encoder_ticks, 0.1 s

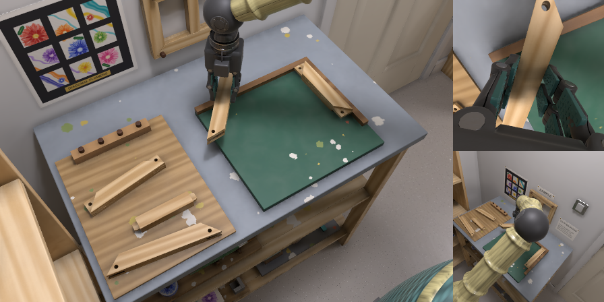R joints 141 19 28 99 -37 -56 84, 758 -142 106, 0 2 -100, -75 -66 -1, 36. Torso joints 480. Base. Camera 232 304 890, 41 -36 -84, -66 -75 0
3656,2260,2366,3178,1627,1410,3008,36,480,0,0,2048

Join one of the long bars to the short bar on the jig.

3697,2259,2282,3200,1674,1436,3190,0,480,0,0,2048
